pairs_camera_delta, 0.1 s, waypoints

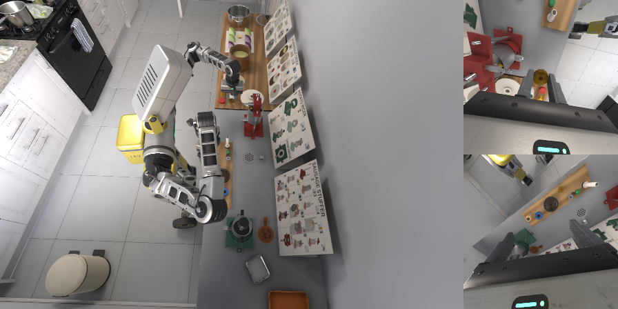R -94 -15 895, -3 47 88, 40 -80 45, 110. L -2 -300 1156, -4 48 88, -100 -6 -1, 28. Base. Camera 1161, 3 -48 -88

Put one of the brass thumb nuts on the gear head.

R: position x=+0 y=+0 z=+0 rotation rx=-0.2 ry=-0.5 rz=-0.1 | L: position x=+29 y=-20 z=+10 rotation rx=+0.7 ry=-3.2 rz=-6.7 grip=-28 | base forward=-1 left=+0 turn_left=+0.0
